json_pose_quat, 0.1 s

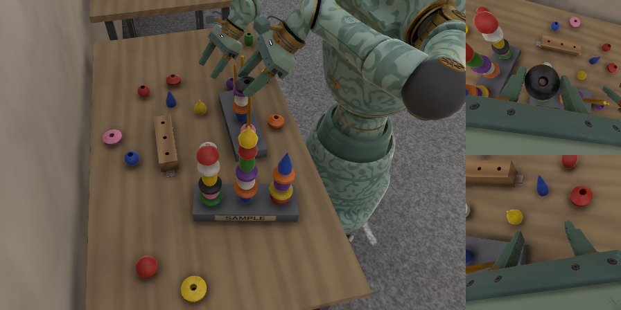R 508 -181 96, 63 11 -77, 17 -99 -1, 68. L 509 120 276, 63 -11 -77, -18 -98 0, 55. Base. Camera 768 719 826, -22 -58 -78, -93 36 0
{"right": {"position": [0.508, -0.181, 0.096], "rotation": [0.032, -0.936, -0.079, -0.341], "gripper": 0.068}, "left": {"position": [0.509, 0.120, 0.276], "rotation": [0.029, 0.937, -0.085, 0.338], "gripper": 0.055}, "base": [0.000, 0.000, 0.000]}

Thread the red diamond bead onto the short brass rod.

{"right": {"position": [0.514, -0.187, 0.094], "rotation": [0.029, -0.937, -0.071, -0.341]}, "left": {"position": [0.506, 0.116, 0.271], "rotation": [0.026, 0.938, -0.076, 0.338], "gripper": 0.053}}
